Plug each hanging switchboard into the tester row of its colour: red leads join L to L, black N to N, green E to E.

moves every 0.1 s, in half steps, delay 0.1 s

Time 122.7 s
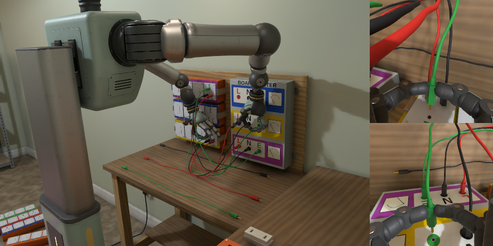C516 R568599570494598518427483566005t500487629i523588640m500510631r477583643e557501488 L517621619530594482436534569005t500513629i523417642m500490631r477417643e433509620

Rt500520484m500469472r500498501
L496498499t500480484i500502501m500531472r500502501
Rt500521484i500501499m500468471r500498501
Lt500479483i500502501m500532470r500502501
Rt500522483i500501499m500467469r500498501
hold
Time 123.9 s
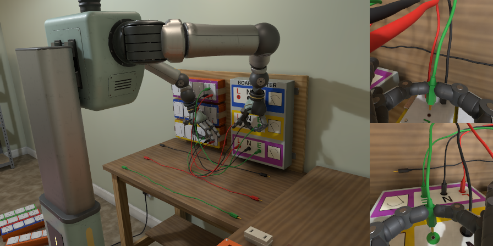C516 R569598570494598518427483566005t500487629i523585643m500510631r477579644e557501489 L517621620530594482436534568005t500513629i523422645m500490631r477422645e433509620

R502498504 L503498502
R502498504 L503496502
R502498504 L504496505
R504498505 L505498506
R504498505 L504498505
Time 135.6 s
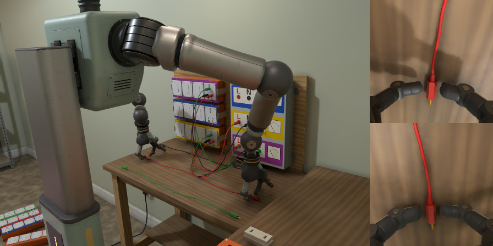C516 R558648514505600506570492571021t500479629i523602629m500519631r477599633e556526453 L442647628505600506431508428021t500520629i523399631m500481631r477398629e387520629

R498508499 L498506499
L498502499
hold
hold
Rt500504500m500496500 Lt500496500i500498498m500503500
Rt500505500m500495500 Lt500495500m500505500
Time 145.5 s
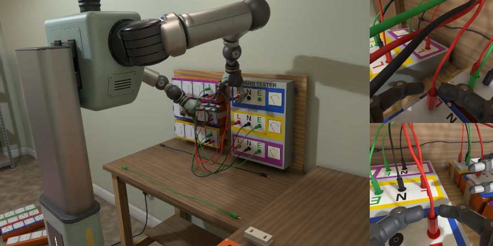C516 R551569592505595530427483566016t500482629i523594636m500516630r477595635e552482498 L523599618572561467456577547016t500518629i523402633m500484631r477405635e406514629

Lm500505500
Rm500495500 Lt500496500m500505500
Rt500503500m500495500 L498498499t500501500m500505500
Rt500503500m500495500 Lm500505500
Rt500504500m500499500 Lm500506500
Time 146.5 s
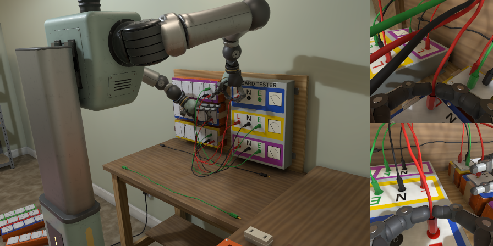C516 R551569591505595530427483566000t500490628i523598633m500508630r477598633e552482498 L523599618572561466456577547001t500513628i523402633m500494630r477404635e406514629

Ri500494505r500494505 Li500507505m500511493r500505504
R500496500i500493505r500493505 L500496500t500492496r500506504
R502494504i500493505r500493504 L502494504i500501501m500512493r500506504
R505494506i500496503r500494504 L505494506r500504502
R510496510i500496502r500493504 L509494512t500490495m500514491r500503501
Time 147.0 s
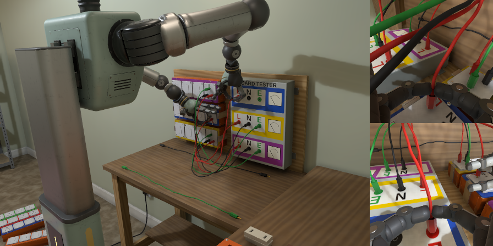C516 R551569592505595530427483566000t500490628i523589640m500507630r477588640e552482498 L523599618571561466456577547001t500512628i523413641m500494630r477413641e406514629

R513496512i500499501r500493504 L511494516t500489494m500516489r500502501
R517496515r500496502 L514494518t500488493m500518488r500504502
R519496519i500498501r500497501 L518494523r500505503
R519496519i500499500r500497501 L519494524r500504502
R520494520 L518494523t500488493r500503501
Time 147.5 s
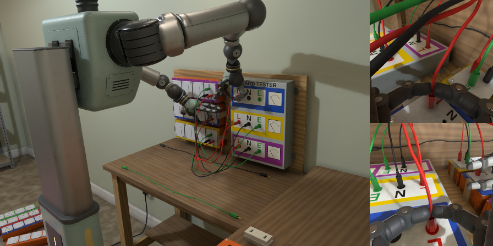C516 R552569593505596529427483566000t500490628i523586642m500507630r477581644e551482500 L524599620571562466456577547000t500512628i523411640m500494630r477418644e408515628

R523494522i500498501r500497501 L517492525
Ri500496502 L518494526r500502501
R522494521 L517494525
R515496513 L511494516
R506498505i500497501 L502496507
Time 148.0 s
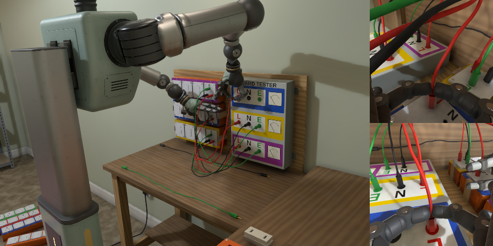C516 R552569593505595529427483566000t500490628i523583643m500507630r477578645e550483502 L524599619571562466456577547000t500512628i523411640m500494630r477421645e410515628

R500500500503500500500 L497498500501500498500
R496500495i500497501 L494498495
R496498495i500497501
Ri500498501 L495498496
R498498496t500507496i500505498m500487492r500506497 Lt500492495i500497498m500512491r500494497
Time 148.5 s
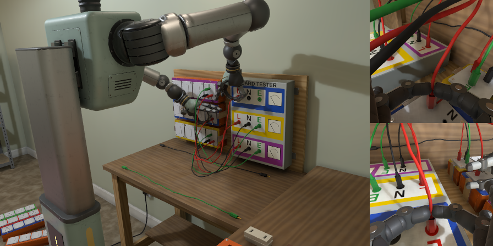C516 R552569593505595531427483566000t500490628i523578645m500507630r477578645e552482499 L524599619571561466456577547000t500511628i523411640m500494630r477421645e407515629

R500498497t500499499i500514492m500499497r500517491 Lt500500498i500491493m500500497r500483490
Rt500493501i500518489m500508500r500520488 L498498496t500506500i500492494m500492500r500483490
Rt500493501m500509501r500518488 Lt500507501m500491501r500487491
Rt500493501i500511492m500509501r500511492 Lt500507501i500496496m500491501r500491493
Rt500496501i500508494m500504501r500506495 Lt500503501i500496497m500495501r500496496
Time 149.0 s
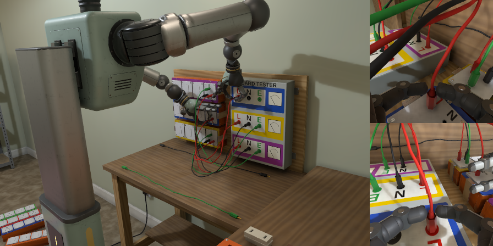C516 R552569593505595531427483566012t500484628i523596635m500514630r477599633e552482498 L524599619571561466456577547012t500516629i523405635m500486630r477404635e407515629

R498498496t500499500i500506495m500501500 Lt500501500i500496496m500499500r500495496
R495496494t500497500m500502500 L494496495t500502500i500495496m500498500
R491494488 L487494491
R484486478i500503498 L476490489r500496496
R479478467i500503498e504484481 L463486490i500496496e471486506
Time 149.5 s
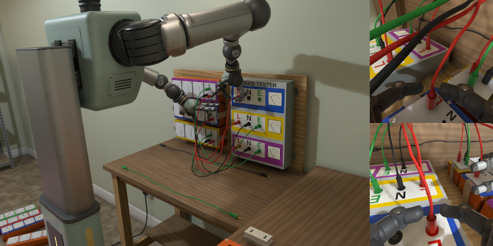C516 R551568591505595531427483566020t500481628i523600632m500518631r477602630e552482497 L522598618571561466456577547019t500519629i523401633m500482631r477400632e405514629

R487476453500504500500 L451490509499498502500i500497497e465484507
R498478439499508502500 L440494530499494504500i500497497e458486506
R509484427496518505500 L430498548497484510500i500497497r500498498e446484505
R515486422495528506500 L422498555494476518500i500497497e445480504
R521494421495530506500 L417500555493472520500e446478502
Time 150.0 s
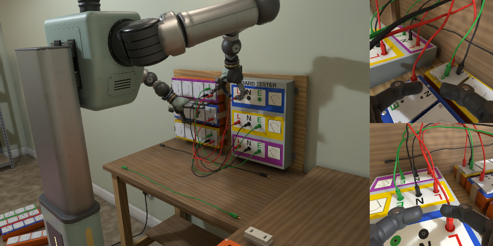C516 R550563576506596529434482573021t500480628i523601630m500519631r477602630e556478486 L506597626570565471448575541020t500520629i523401632m500482631r477402633e393510631

R525500422494532505500i500502498 L416500557495472521500i500497498r500497498e444482498
R526510427494532505500 L415504554495472521500e454482498
R529518430494532505500 L417504555493472522500i500496496r500496496e456484495
R533528432494534505500 L418508554493472522500r500497497e460488493
R532536437495534506500 L419512549493470522500e471488496
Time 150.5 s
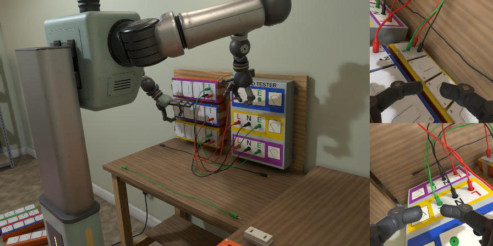C516 R557566556509597521461484591021t500480628i523601631m500519631r477602630e559480470 L483598642562577485425564519020t500520629i523399630m500482631r477400631e377504631

R532542444495532506500 L424516546495470521500
R531552448494532505500 L426520543495472521500
R530558455494532505500 L432524539495472521500
R527564463495532506500 L438528534495472521500
R524572468495532506500 L443532530493472522500
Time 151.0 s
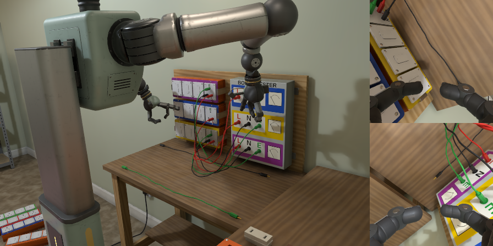C516 R566580542509599513492487599022t500480629i523601631m500519631r477602630e561486462 L462604654549587496413548493020t500520629i523397629m500482631r477398629e369503629

R520576473495532506500 L448534524493470522500
R514580481496532505500 L454538518495470521500
R509584487496532505500e500538530 L462542514495472521500e532506507
R505586494494532505500 L470546507495472521500
R502590501494534505500 L475548504495470521500
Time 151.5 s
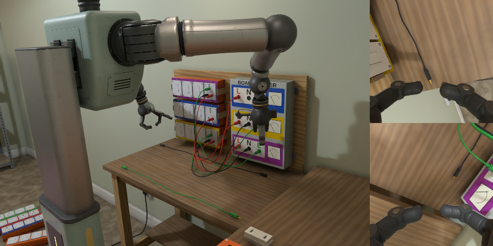C516 R571603536506600506524493597022t500480629i523601631m500519631r477602630e561497464 L449616661530595500411529465020t500520629i523397629m500482631r477398629e372504630

R494590508496534505500 L481550499495470521500
R489588514496532505500 L488552493495472521500
R482584521495532506500 L495552486495472521500
R474584528495532506500e476558569 L500554483495472521500
R469576535496532505500e471556570 L509552482495472521500
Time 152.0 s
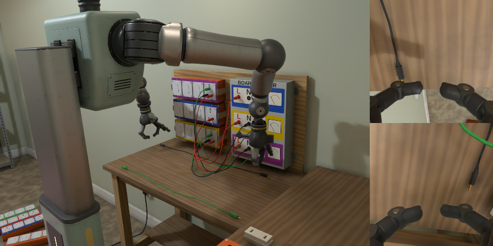C516 R568628541500600500553500585022t500480629i523601631m500519631r477602630e558513478 L446631659510599500421508440020t500520629i523397629m500482631r477398629e385511631

R463566540496530505500e466554567 L514550478495474521500
R459554539498520503500 L518542476498482513500
R467538531500508500500 L514532481499492504500
R478530516 L507528488
R492528504 L500528493500500500500e530520490
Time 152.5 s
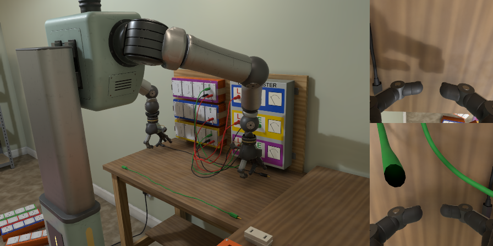C516 R559644551497600497568504573022t500480629i523601631m500519631r477602630e550525493 L449643655498600497431496427020t500520629i523397629m500482631r477398629e401521628

R501524498 L500524497
R500520497500500500500 L500518497
R494510491 L494508491
R488502486i500502499r500499501 L487500483i500501501
R478500476i500502498 L476498472
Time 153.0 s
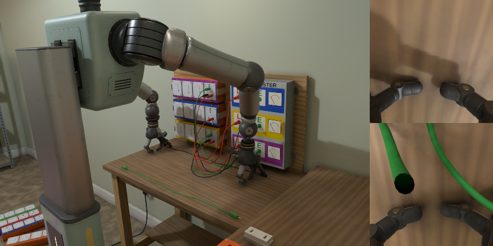C516 R558649550497600497568504573022t500480629i523602630m500519631r477603629e548529496 L449648654498600497431497427020t500520629i523397628m500482631r477397629e404525627

R471498469i500502498r500499501 L466498465
R469498465i500501499 L466498465
R471498466 L475496474
R471500466i500499501e508496479 L487486488
R473500470r500500499 L500474503
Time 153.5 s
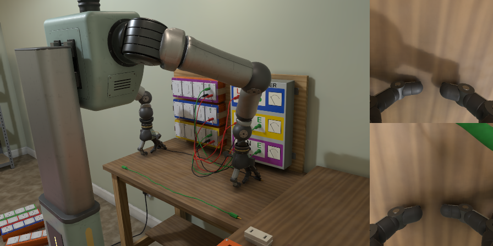C516 R550649542498600497568504573022t500480629i523603628m500519631r477602629e551529487 L441648646498600497431497427020t500520629i523398629m500482631r477397629e394523628

R476498472r500501499 L512462524504500498500i500499500
R479498475 L521456543508500493500
R489488484r500502497 L524466555509500492500
R501478498500500500500r500503497 L523482559509500492500e523494502
R519468511502500497500r500502498 L522494551508500493500i500499499
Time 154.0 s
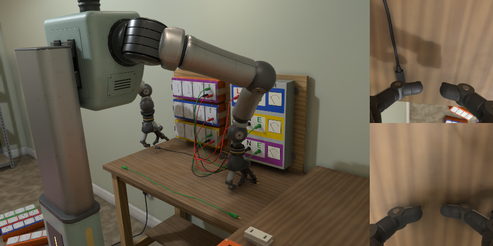C516 R546647537498600497568504573022t500480629i523603629m500519631r477602630e553528482 L446639657503600502431504427020t500520629i523398630m500482631r477397629e393519629

R532462521506500495500 L517500535505500496500
R543466526506500495500 L508500516
R547478527506500495500r500502498 L500498503
R549488528506500495500e499488519
R550492530506500495500
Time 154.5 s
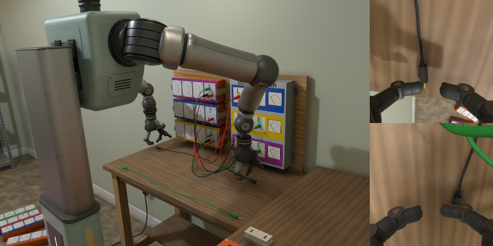C516 R556640543502600502568497573022t500480629i523603629m500519631r477602630e555524481 L449639664505600505432508427020t500520629i523399630m500482631r477397629e397519629

R539498524504500495500
R527502517504500495500
R514502508
hold
hold
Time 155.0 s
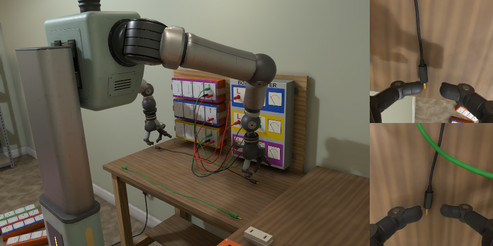C516 R565640549505600505568492573022t500480629i523603629m500519631r477601630e554523485 L449640664505600505432508427020t500520629i523399630m500482631r477397629e396519629

hold
R498504499500506500500 L504504501500496500500
R497512500500512500500 L512510504500492500500
R496516502502518501500 L516514502500488500500
R497518500502520501500 L515516503501486498500
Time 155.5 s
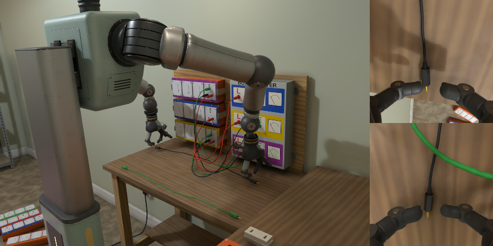C516 R564642549506600505572492569022t500480629i523603629m500519631r477601630e553524486 L451641664505600505435507425020t500520629i523399630m500482631r477397629e399520629

R498518499500520500500 L513516502503486500500
R496518499500518500500 L509518502502486501500
R496516499500512500500 L507516500
R497516498 L501514498
R498512499 L500508497
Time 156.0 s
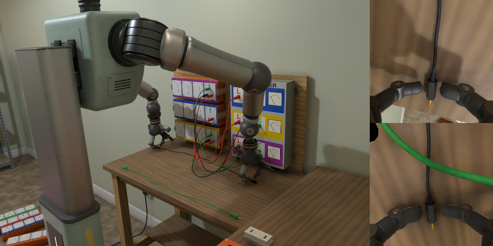C516 R564647549506600504582493557022t500480629i523603629m500519631r477601630e551529487 L454646665504600506443508418020t500520629i523399630m500482631r477397629e404525626

R498506499 L500506497
R500502497
R500500497
hold
Rt500502500m500498500r500501499 L498498499t500498500m500502500
Rt500505500m500495500 Lt500495500m500505500
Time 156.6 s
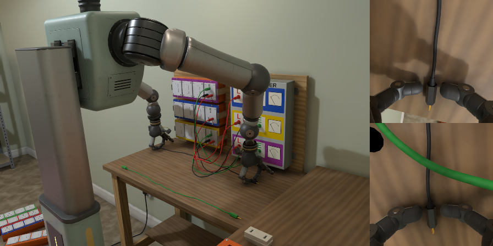C516 R564649549506600504582493557022t500480629i523603629m500519631r477601630e550530488 L454648665504600507443508418020t500520629i523399630m500482631r477397629e405527626

hold
Rm500495500 Lt500496500m500505500
Rt500503500m500495500 Lt500497500m500505500
Rt500503500m500495500 Lt500497500m500505500
Rt500503500m500495500 Lt500501500m500501500
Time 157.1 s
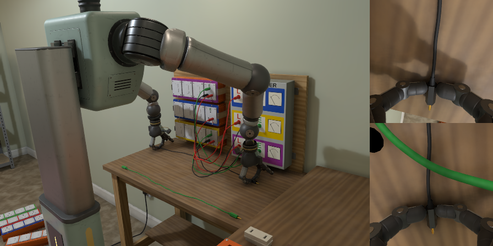C516 R564649549506600504582493557010t500484629i523603629m500512631r477601631e550530488 L454648666504600507443508418009t500515629i523399630m500488631r477397629e405527626

Rt500502498m500495497 Lt500498498i500500499m500505497r500502502
Ri500497502r500500499 Lt500497498i500501500m500506497r500503503
Rt500503498i500497503m500494496 Li500501501m500506497r500504504
Ri500496503m500495498r500499500 Lr500504503
Lr500501501
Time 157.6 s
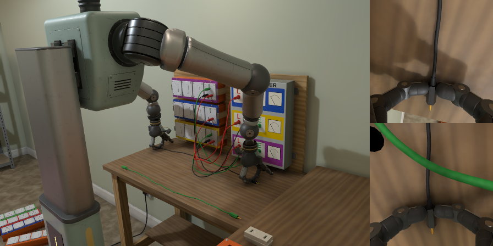C516 R564649549506600504582493557007t500485628i523600631m500510630r477598634e550530488 L454648666504600507443508418008t500515629i523402634m500489630r477400632e405527626

Li500499499
Lr500501501
Ri500499501 Lr500500499
hold
R500496497 L500494497i500501501r500500499
R498490499 L500488497r500501501
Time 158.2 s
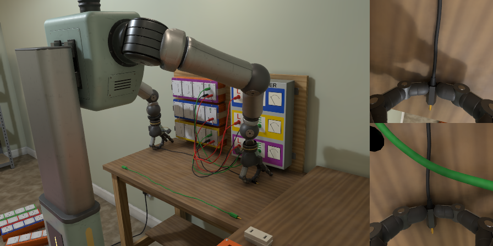C516 R564649549506600504582493557007t500485628i523597633m500510630r477595636e550530488 L454648666504600507443508418007t500515629i523401632m500489630r477402633e405527626

R498480499 L500478497
R500470497t500504498m500494497 L501468496t500496499i500500499m500505498
R505462486e513472485 L507464480501502498500t500496498i500500499m500506497r500502502
R509460474t500505498i500499501m500493496r500504497 L512464464500508497500t500495498i500500499m500507497
R511454466i500498501m500492496 L512460457501518496500t500495497i500503502m500509495r500502502e477468511
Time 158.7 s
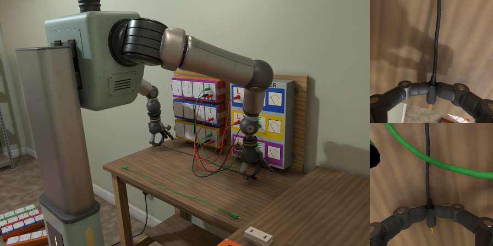C516 R564643549506600505582492557006t500486628i523597634m500510630r477595636e553526485 L455642664505600507442508419006t500514629i523402633m500490630r477403634e402523628

R507446463t500506497i500498502m500491495r500503498 L508456452503530492500t500494497i500502502
R501440468i500498501m500490494 L504456454503534490500m500510494r500501500
R496436472 L499456457503534490500t500493496i500502502m500511494r500499499
R493434475t500507496m500488493 L496460462502534491500
R493432480t500508496i500499501m500487493r500499500e511462471 L493460465502534491500t500492496i500503502m500513493r500502501
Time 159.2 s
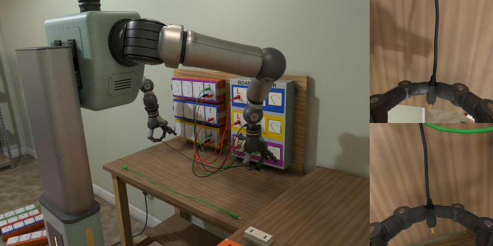C516 R565628540506600505582492557006t500486629i523594636m500510631r477598634e558518474 L457631652514599507424515437006t500514629i523404635m500490631r477405635e390514631

R489430484e509462477 L494460468503534490500
R488430486500498500500t500509495i500498502m500486491r500498502e507462483 L495462474503534490500t500491495i500502502m500514491
R487438491500486500500m500485491r500495503e505468486 L495468479502530491500t500490494i500502501m500516490r500502502
R489444494501474498500t500510494m500484489r500495504 L496472482500526493500
R488450499501468498500 L500474487500524493500t500489494i500500499m500517489r500502502
